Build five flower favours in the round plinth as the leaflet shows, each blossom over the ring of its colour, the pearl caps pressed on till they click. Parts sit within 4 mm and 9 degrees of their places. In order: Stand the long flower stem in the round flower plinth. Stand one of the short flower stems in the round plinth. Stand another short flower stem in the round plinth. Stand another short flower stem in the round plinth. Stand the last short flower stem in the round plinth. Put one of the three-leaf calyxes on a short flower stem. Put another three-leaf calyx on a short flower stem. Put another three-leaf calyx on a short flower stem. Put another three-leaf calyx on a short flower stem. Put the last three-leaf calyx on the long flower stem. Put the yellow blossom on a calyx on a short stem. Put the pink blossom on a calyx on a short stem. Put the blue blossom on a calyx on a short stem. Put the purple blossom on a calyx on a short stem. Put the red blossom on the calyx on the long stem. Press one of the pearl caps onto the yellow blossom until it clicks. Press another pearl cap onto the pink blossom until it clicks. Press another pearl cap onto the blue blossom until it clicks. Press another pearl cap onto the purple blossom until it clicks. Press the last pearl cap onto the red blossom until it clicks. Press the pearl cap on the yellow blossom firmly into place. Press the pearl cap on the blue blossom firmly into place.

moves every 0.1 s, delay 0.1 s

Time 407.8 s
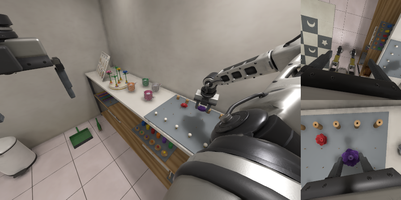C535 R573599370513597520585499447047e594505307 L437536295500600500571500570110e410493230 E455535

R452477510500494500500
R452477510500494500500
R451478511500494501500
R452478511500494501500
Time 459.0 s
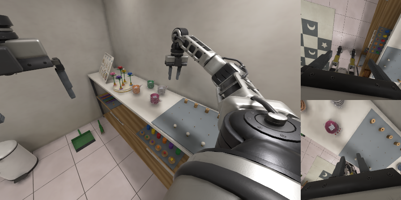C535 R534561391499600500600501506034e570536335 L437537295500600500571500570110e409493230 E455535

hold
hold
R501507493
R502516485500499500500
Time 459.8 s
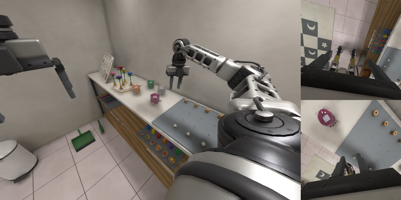C535 R536575377500600500599500510034e585535326 L437537295500600500571500570110e409493230 E455535

R504536465500497500500
R504535466499497500500
R504534468499497500500
R504534471
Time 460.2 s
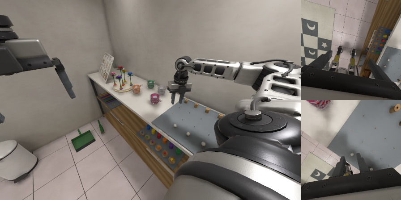C535 R537591362500600500599500515034e593529317 L437537295500600500571500570110e409493230 E455535

R504533474500498500500
R503531478500498500500
R502528485500498501500
R501523492
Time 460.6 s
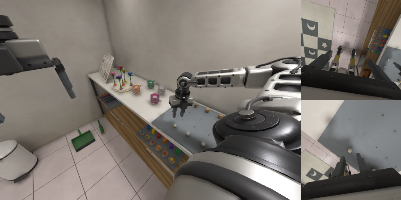C535 R539604353500600500598500518034e595526314 L437537295500600500571500570110e409493230 E455535

R500516496
R500511499
R500507500
R500505500
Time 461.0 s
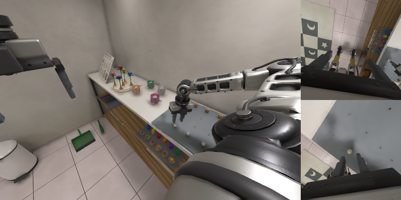C535 R539610352499600500598501518034e595527315 L437537295500600500571500570110e409493230 E455535

R500503500
hold
hold
R500500500
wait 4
R499500501
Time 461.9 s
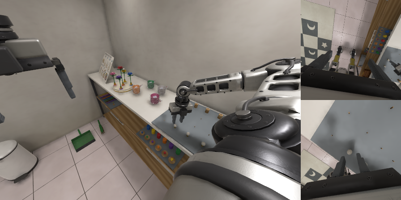C535 R539611352499600500598501518034e594527315 L437537295500600500571500570110e409493230 E455535

hold
hold
hold
R498505502500501499500
R496511503500502499500
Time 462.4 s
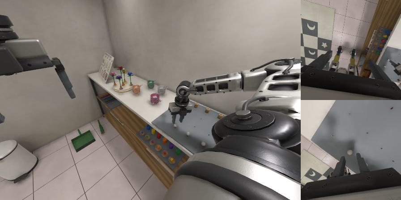C535 R538611352500600500598500518034e594528316 L437537295500600500571500570110e409493230 E455535

R497515502
R499516501
R500516500
R500514500
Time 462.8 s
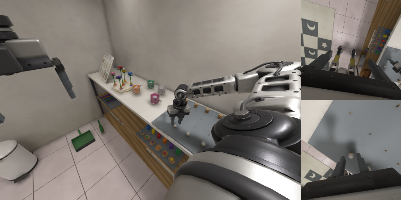C535 R537618353500600500599500516034e592531319 L437537295500600500571500570110e409493230 E455535

R500508500
R500504500
hold
hold
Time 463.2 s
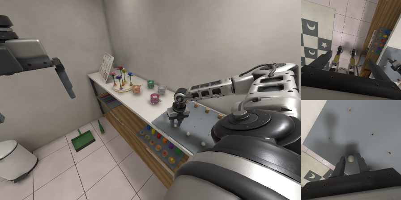C535 R537621353500600500599500516034e591532320 L437537295500600500571500570110e409493230 E455535

R500500500500500500466
hold
hold
hold
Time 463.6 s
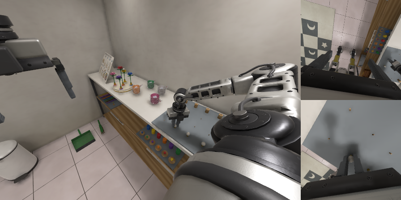C535 R537621353500600500599500516017e591532320 L437537295500600500571500570110e409493230 E455535

R500498500
R500488500
R498477502500499500500
R490467509500495500500
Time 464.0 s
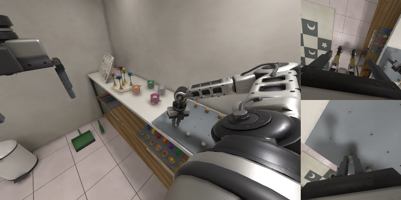C535 R537616353500600500599500517016e592530318 L437537295500600500571500570110e409493230 E455535

R481461518500491500500
R475461524500489500500
R472462527500487500500
R471463529500486500500
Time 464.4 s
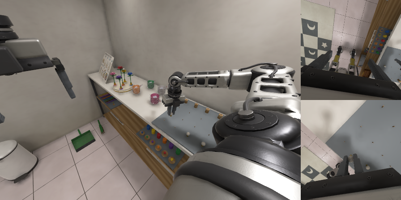C535 R527599363500600500594500533016e587535324 L437537295500600500571500570110e409493230 E455535

R471464529500486500500
R470465529500487500500e465509525
R470465529500487500500e460505524
R471465528501486500500
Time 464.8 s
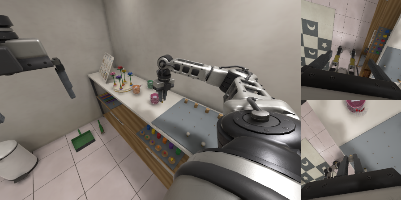C535 R514582376500600500586501552016e572540334 L437537295500600500571500570110e409493230 E455535

R473469526501487499500
R479475521501490499500
R486483513500494500500
R494492507500497500500
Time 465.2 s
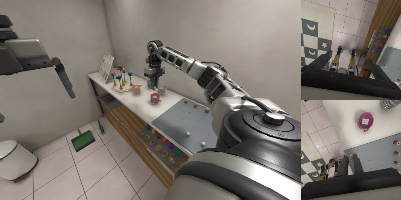C535 R505571385500600499576500564016e557538341 L437537295500600500571500570110e410493230 E455535

hold
hold
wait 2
B501500500
B505500500
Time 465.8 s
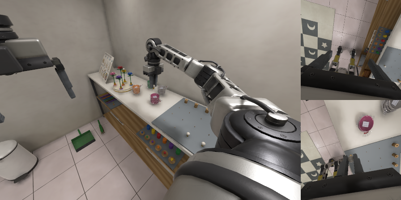C535 R504571385501600500576500565016e556538341 L437537295500600500571500570110e409493230 E455535

B511500500
B519500500
B527500500
B535500500
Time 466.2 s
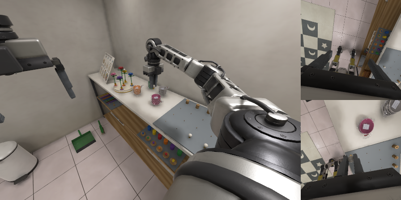C535 R504571386500600500576500565016e554538342 L437536295500600500571500570110e408493231 E455535

B542500501
B548500501
B553500500
R499500500 B558500500
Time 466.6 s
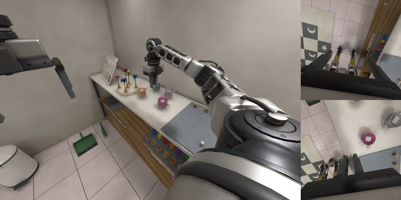C535 R504571385500600500576500565016e554538343 L437537295500600500571500570110e407493232 E455535

B562500500
B565500501
B568500501
B569500500
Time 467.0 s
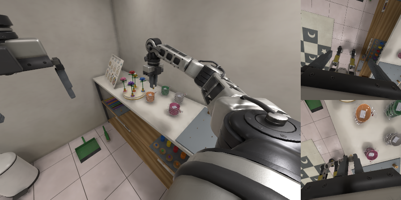C535 R504571385500600500576500565016e553538344 L437537295500600500571500570110e407493232 E455535

B569500500
B569500500
B568500501
B566500501
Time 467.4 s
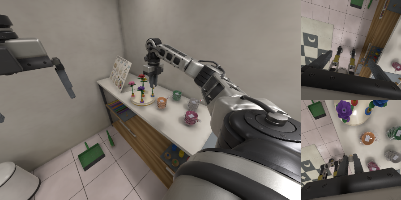C535 R504571385501600500576500565016e553538344 L437537295500600500571500570110e407493232 E455535

B562500500
B558500500
B553500500
B548500501
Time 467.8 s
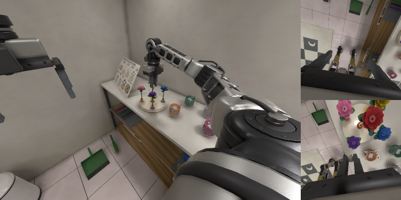C535 R504571385501600500576500565016e554538343 L437537295500600500571500570110e408493231 E455535

B541500501
B534500500
B527500500
B520500500
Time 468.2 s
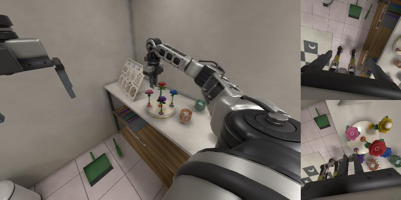C535 R504571385501600500576500565016e555538342 L437537295500600500571500570110e409493230 E455535

B512500500
hold
hold
hold
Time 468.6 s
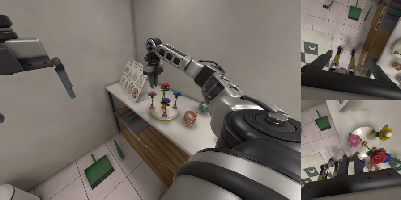C535 R504571385501600500576500565016e556538341 L437537295500600500571500570110e410493229 E455535

hold
hold
hold
R500500501
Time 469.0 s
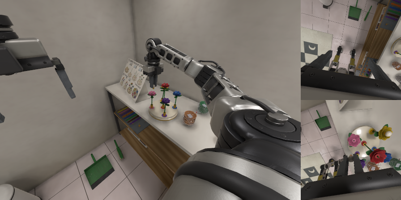C535 R504571385501600500576500565016e556538341 L437537295500600500571500570110e409493230 E455535

R497501505500497500500
R494504510500494500500
R494509510500493501500
R495513508501495501500
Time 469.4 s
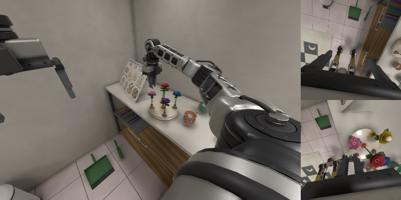C535 R502573389500600499571500571016e553539342 L437537295500600500571500570110e410493230 E455535

R497513505501497500500
R499510502500499500500
R500506500
R500505500
